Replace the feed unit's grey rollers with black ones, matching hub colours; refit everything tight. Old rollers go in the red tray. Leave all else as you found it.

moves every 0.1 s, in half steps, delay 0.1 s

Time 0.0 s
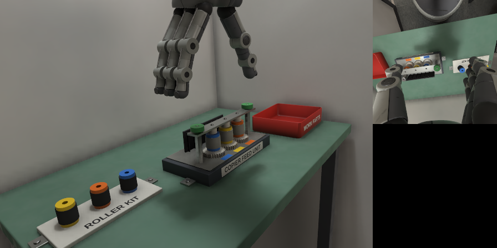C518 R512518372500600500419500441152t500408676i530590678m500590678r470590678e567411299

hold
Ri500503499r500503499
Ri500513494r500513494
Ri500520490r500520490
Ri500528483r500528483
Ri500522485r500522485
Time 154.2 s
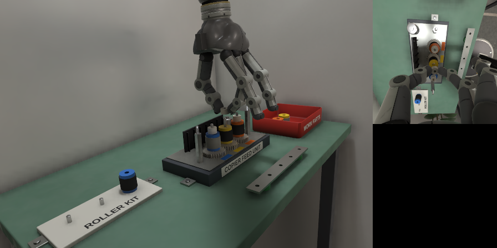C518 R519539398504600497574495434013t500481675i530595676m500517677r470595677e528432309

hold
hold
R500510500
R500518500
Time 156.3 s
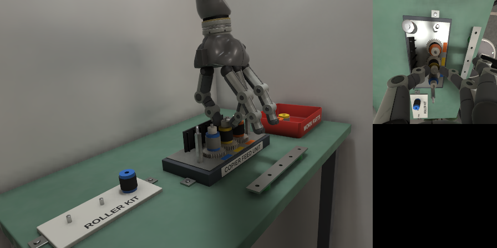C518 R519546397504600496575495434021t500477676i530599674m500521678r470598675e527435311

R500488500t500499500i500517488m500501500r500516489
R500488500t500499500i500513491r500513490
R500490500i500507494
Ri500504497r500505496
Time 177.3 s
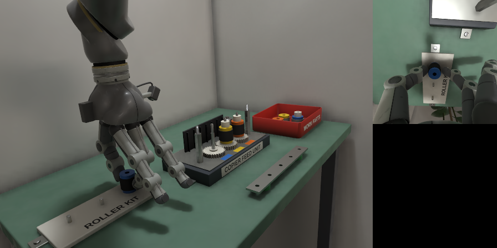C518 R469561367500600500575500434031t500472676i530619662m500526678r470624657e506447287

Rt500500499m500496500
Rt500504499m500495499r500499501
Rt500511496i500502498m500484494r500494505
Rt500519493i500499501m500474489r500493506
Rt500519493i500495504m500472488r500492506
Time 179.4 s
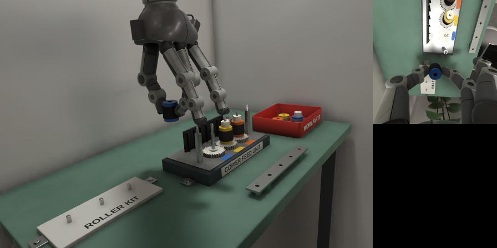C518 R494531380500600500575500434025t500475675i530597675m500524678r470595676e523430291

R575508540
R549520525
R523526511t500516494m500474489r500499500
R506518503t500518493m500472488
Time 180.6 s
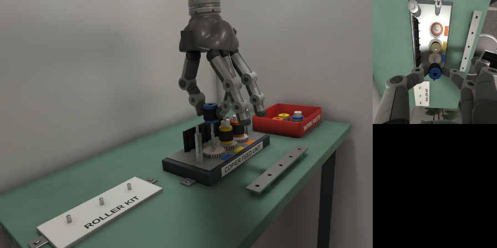C518 R511537389500600500575500434026t500474676i530595676m500524678r470595676e525430299

R500536500
R500544500
R500546500
R500544500
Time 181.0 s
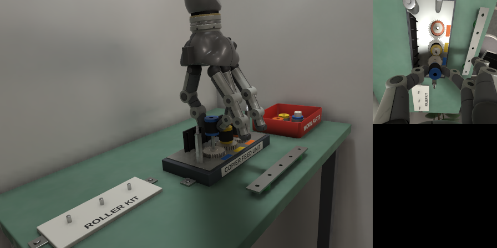C518 R511545389500600499575499434026t500474676i530595677m500524678r470595677e523433301

R500532500
R500520500
R500508500
Rt500509497m500486495
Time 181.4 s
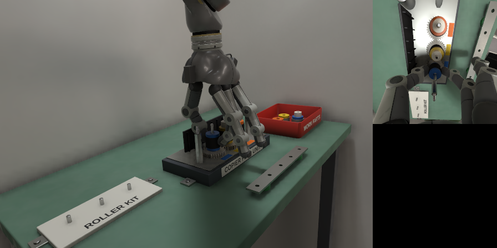C518 R511552389500600500575500434026t500474676i530595677m500524678r470595677e521436303

Rt500511496m500483494
Rt500513496m500480493
Rt500511497m500484495
Rt500503499m500494498
Rt500499500m500501500
Rt500498500m500502500
Rt500497500m500503500
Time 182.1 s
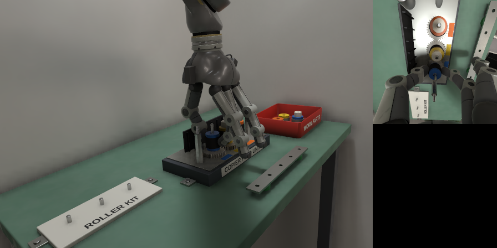C518 R511552389500600500575500434029t500473676i530595677m500525678r470595677e521436303

Rt500496500m500504500
Rt500496500
Ri500511494r500511494
R500496500t500498500i500517491r500518490
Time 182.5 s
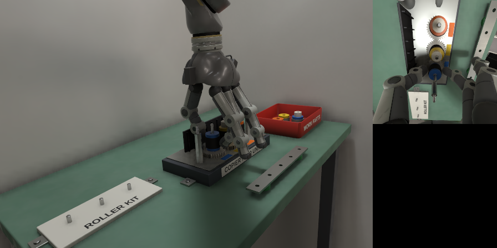C518 R511553389500600500575500434036t500469676i530595677m500529678r470595676e520436303

R500482500i500517490r500519489
R500462500i500514490r500515490
R504436502500506500500i500510492r500512491
R511422507500516500500i500511491r500509493
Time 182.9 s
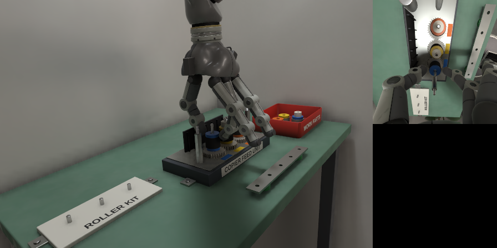C518 R511547389500600500574500433038t500468676i530614665m500529678r470616664e522434301

R537440528500532498500r500507495
R566468551498546498500i500505496
R582490563496552500500i500503498
R586498565498554500500r500501499
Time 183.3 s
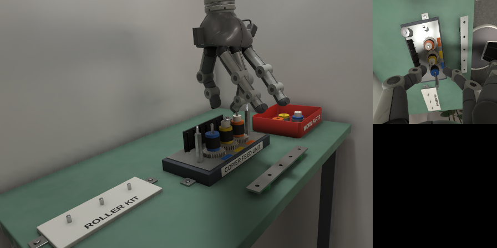C518 R521535397500600499553499415038t500468676i530623658m500529678r470624658e525432302

R586500563498554498500
R584500561498552498500
R586500563500552500500r500502498
R586500563500554500500
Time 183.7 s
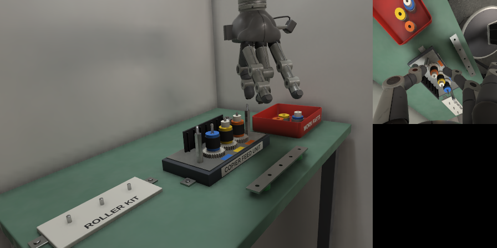C518 R540535411500600497514497401038t500468676i530625657m500529678r470623658e526440316

R586500563500552500500
R584502565500552500500
R586506563498552500500
R584514561498552500500
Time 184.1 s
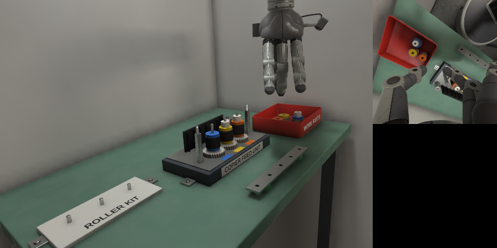C518 R559535425499600496472496404038t500468676i530625657m500529678r470623659e531449332

R570532550500548500500
R551548536502542500500
R524548519502528500500
R507538507502512500500
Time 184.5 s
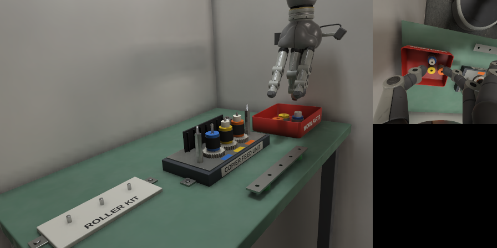C518 R573543435497600495441494419038t500468676i530625657m500529678r470623659e539460346

R500520500502504500500
hold
hold
R500500500
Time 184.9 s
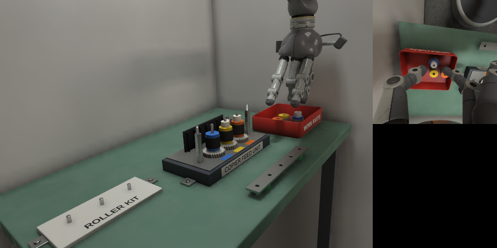C518 R573547435497600496438495422038t500468676i530625657m500529678r470623659e539463348

R500502500t500504500m500497500r500502498
R500512500t500503499
R500522500t500509498i500497503m500488497r500499501
R500528502t500502500i500500499m500498500r500502498
R500528502t500508498i500498502m500489497r500500499
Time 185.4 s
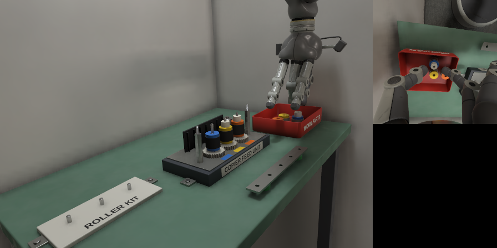C518 R573550435497600496438495421030t500472675i530624658m500525677r470622660e538464348

R500522500t500498501i500502498m500504502r500504497
R498514498t500498501r500505496
R498506498m500506502r500503497
R500502500i500503497r500503497
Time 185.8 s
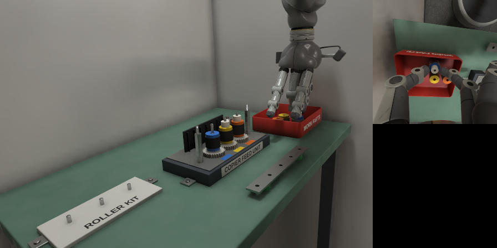C518 R573555435497600496438495421026t500474675i530623659m500523677r470622660e538467349

hold
hold
Rt500504500i500503497m500496500
Rt500505500m500495500
hold
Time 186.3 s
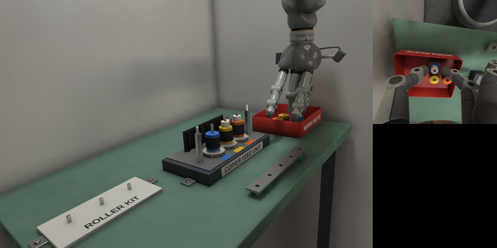C518 R573555435497600496438495421027t500474676i530622659m500524678r470625657e538467349

Rt500505500i500503497m500495500
Rt500505500m500495500
Rm500495500
Rt500501500m500499500
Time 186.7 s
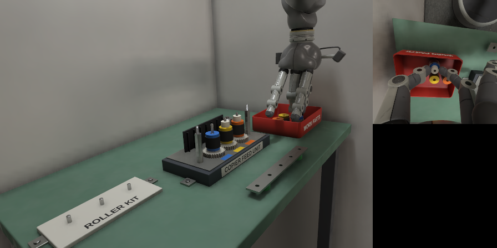C518 R573555435497600496438495421016t500479676i530621660m500519678r470625657e538467349

Rt500504498i500502498m500493497r500497502
Rt500508496i500498501m500486494r500493506
Rt500511496i500494505m500483493r500493506
Rt500510496i500493505r500492506
Rt500510496i500495504m500483493r500492506
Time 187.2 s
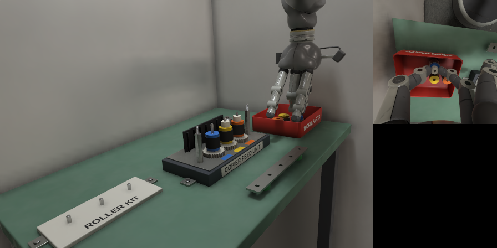C518 R573555435497600496438495421014t500480675i530615665m500517677r470618662e538467349

R500498500i500495503r500492506
R500482500i500494504r500492505
R498464498500496500500r500492505
R493442495500480500500i500494503r500492505
